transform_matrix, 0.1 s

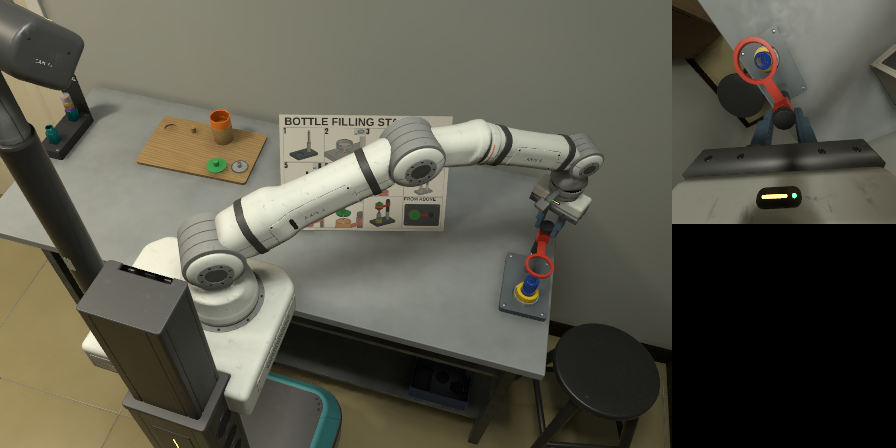R 452 -611 185, 0 0 -100, 41 91 0, 29. Base. Camera -490 -409 1246, 59 19 -78, 31 -95 1
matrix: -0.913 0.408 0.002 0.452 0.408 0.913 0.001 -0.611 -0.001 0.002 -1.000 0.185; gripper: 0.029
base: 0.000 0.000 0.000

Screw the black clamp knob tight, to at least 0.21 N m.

matrix: -0.827 0.563 0.002 0.455 0.563 0.827 0.001 -0.611 -0.001 0.002 -1.000 0.185; gripper: 0.019
